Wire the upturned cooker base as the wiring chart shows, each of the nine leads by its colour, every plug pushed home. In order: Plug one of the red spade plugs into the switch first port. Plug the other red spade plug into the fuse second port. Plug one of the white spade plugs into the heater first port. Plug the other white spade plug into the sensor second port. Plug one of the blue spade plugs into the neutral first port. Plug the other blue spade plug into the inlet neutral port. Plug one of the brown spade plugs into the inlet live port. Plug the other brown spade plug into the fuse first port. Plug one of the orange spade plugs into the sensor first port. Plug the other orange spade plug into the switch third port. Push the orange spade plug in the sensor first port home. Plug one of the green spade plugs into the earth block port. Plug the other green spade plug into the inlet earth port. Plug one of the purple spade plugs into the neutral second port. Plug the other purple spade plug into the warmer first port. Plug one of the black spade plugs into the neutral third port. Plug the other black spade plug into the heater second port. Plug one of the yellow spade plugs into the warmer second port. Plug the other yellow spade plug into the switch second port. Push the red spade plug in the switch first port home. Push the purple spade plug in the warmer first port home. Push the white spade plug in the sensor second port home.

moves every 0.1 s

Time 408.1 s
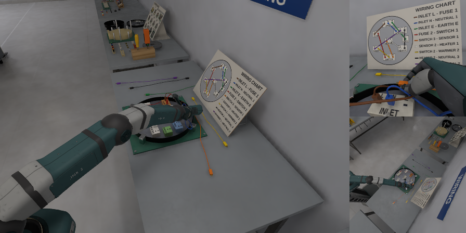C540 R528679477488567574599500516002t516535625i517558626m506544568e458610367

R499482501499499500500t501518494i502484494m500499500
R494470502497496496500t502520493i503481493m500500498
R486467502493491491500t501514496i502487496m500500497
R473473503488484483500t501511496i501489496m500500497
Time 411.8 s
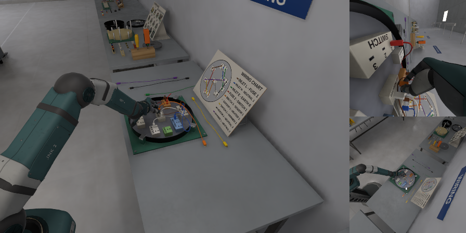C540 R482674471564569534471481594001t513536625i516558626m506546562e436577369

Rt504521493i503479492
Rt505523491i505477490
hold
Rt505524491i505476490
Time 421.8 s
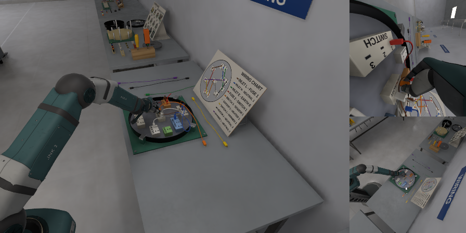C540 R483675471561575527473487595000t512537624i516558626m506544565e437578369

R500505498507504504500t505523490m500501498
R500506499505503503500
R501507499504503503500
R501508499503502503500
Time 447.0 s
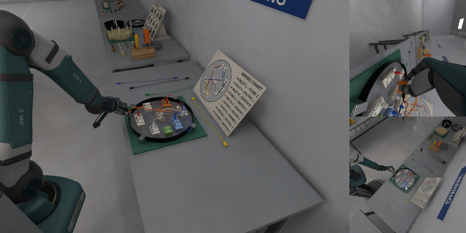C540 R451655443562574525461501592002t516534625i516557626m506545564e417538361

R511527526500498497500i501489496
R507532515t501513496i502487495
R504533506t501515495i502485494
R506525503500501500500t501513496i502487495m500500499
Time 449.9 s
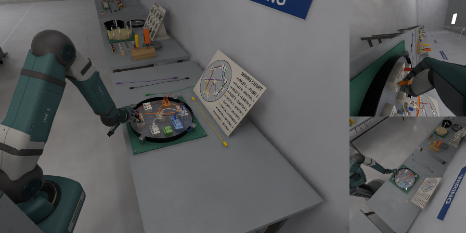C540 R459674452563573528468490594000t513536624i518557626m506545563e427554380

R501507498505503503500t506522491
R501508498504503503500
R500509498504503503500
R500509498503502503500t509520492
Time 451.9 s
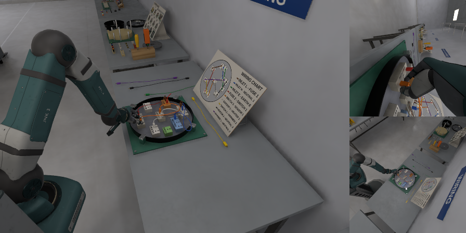C540 R459675451560576525470492595007t514531624i515563626m506544566e427554380

Rm500500505
hold
Rt501504500i501493499m500500505
hold
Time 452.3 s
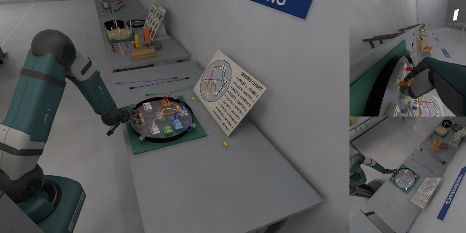C540 R459675451560576525470492595004t515533624i516560626m506543572e427554380

Ri500493500
Rt500499500i500498499
Rt501509497i502490496m500500498
Rt502519493i504481491m500500497
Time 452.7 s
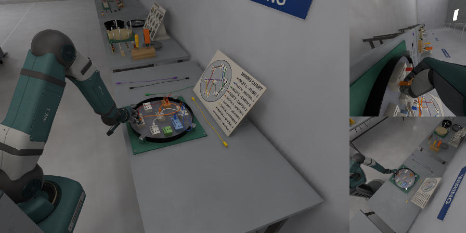C540 R459675451560576525470492595001t515534624i516557625m506543574e427554380

Rt503525490i505476489
Rm500500497
Rm500500497
Rm500500497
Rm500500497
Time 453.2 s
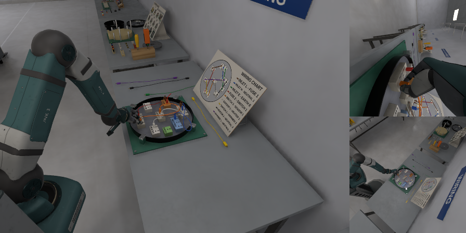C540 R459675451560576525470492595000t515535624i516557625m506544569e427554380

R500500500501500500500m500500497
R500501500505503502500
R501502500508505504500m500500497
R501503499508505505500
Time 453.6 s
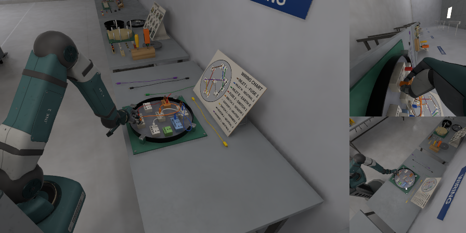C540 R459676451559576528475484595000t514535624i516557625m506544566e427555381

R501505499507504504500
R500506499505503503500m500501498
R501506499504502503500
R501506500
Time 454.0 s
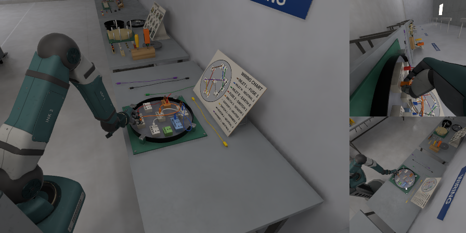C540 R459676451557576532480476595000t512536623i516557625m506545564e428556382

R501506500
hold
Rt509521492m500500499
hold
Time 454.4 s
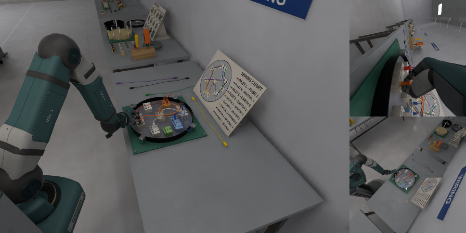C540 R459676451557576532480476595000t511537623i516558625m506545563e428557383

hold
R501503500t504511497i502487496
R500501500t499500500i500499500m500500501
R500500500t500498500i500502500
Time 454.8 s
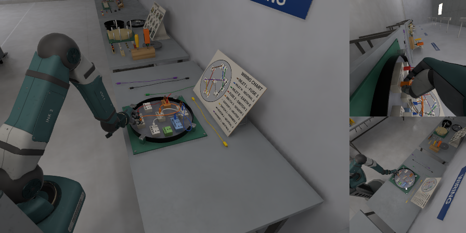C540 R459676451557576531480476595002t511535623i516559626m507545563e428556382

R500499500t500496500i500504500
R497496499t501493500i499507499m500500502
R493490498500499501500t503492501i499508500m500498504
R486478496500498501500t503495501i499505500m500499503
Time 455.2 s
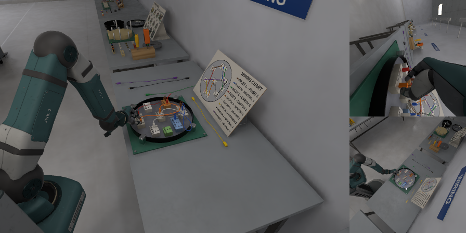C540 R457673450556577532479476595012t513528624i515566625m507544566e427555381

R482467496500497501500i500502500m500498505
R489462504498497500500m500498504
R502465515496497498500t501500500m500498504
R519479529492497496500m500500502
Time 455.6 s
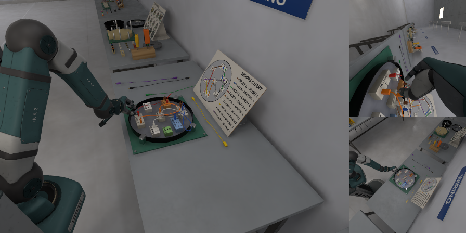C540 R455659454556577531475480595012t514527624i515567625m507541571e422545371

R533493539489497494500m500501502
R540505541488497494500
R539512536490498494500m500501502
R532520524493499496500
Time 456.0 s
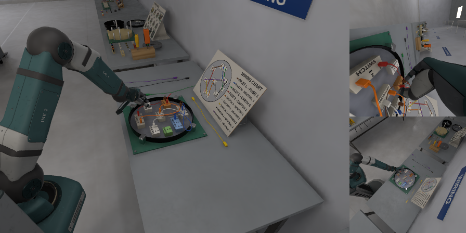C540 R470661469561576521471497596013t515527624i515567625m507543573e427551377

R526525512497501497500
R518523505m499501501
R512516502500501499500
R506508500
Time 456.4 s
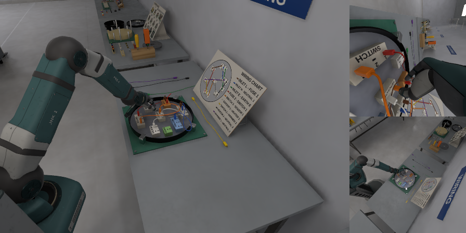C540 R477670471563575519472500596013t515527624i515567625m506543574e432559383

hold
hold
R500500500
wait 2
R502503500t500504500i500496500
R505506501500500499500
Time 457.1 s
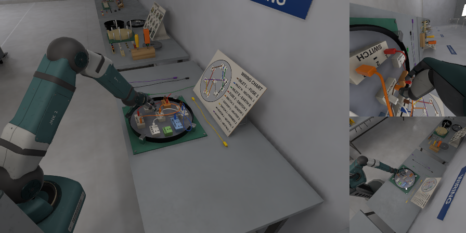C540 R478670471563575519472500596012t515528624i515567625m506543574e432560384

R509509501500501499500t500501500i500498500
R511511501t501509498i501490498m500500499
R510510501500501499500t501503499i501495499m501500500
R507508501t501511497i501488496m500500498
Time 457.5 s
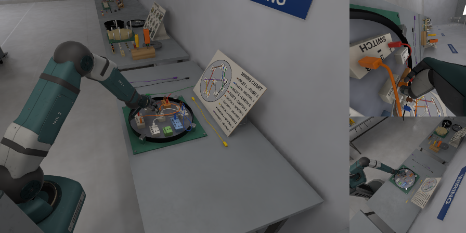C540 R482674471564575518473500596002t515534623i516559624m506543573e435563386

Rt500496501i499504501m500500501
Ri499504501
Rt501500500i500499500m500500501
R501501500t500507498i501492498m500500497
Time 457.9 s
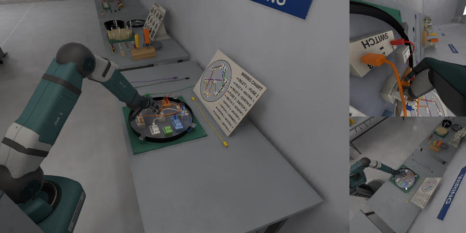C540 R482675471565574518473500596006t515532624i515561625m506543574e435564386

Rt500499501i500501501m500500501
Rm500500501
Rt501505499i501495498m500500501
Rt502517495i503483494m500500497
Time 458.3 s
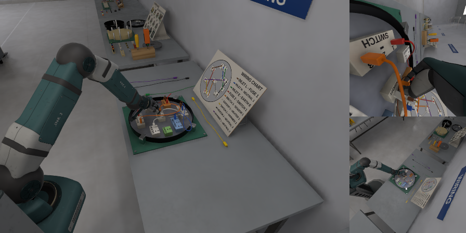C540 R483675471565574518473500596005t515532624i516561625m506543574e435564386

Rt502525491i504476490
Rt502522491m500500497
Rm500500497
Rt502520492m500500497
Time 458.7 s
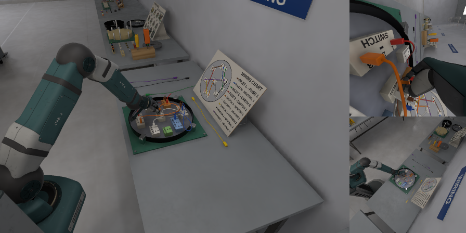C540 R483675471565574518473500596000t516537623i519559625m506543570e435564386

Rm500500497
Rm500500497
hold
R499499499t503520492m500500497
R499498499
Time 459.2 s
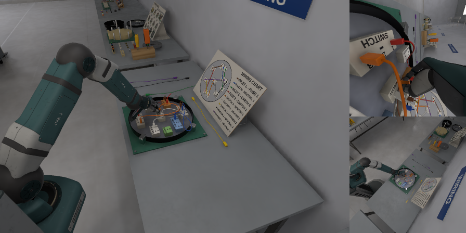C540 R483675471565574518473500596000t516537623i519559625m506544566e435564386

R499497499
R499496499m500501498
R499494499
R500493499
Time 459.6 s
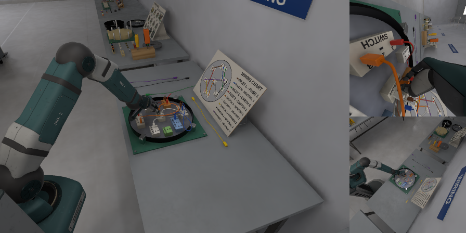C540 R482675471564574518473500596000t517537623i519559625m506544563e435563386

R499493500
R499492500501500500500
R499491500
R499494499
